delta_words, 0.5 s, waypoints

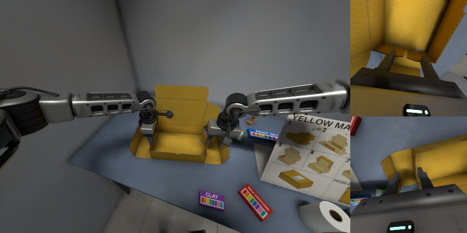R 169 433 277, -8 100 1, -99 -8 8, 47. L -104 461 334, 1 100 1, -8 1 -100, 66. Base. Head -4 45. Camera 543, 0 70 71, 100 0 0

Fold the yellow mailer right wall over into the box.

R right 37 up 5 away 25 tipaway 1 tipleft 7 open 61 L left 1 down 15 near 4 tipnear 1 open 1 B500500500
